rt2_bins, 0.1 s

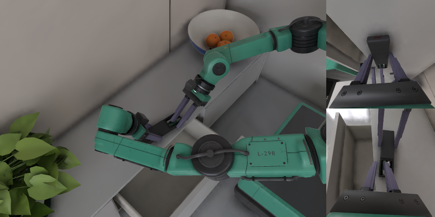R 478 213 293, 11 64 -76, 99 -17 0, 22. L 513 294 282, -9 -52 -85, 99 -17 0, 47. Camera 154 607 1069, 41 -42 -81, -73 -68 -2

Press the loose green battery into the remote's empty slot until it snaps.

0 128 128 128 128 128 128 186 128 128 128 128 128 128 137
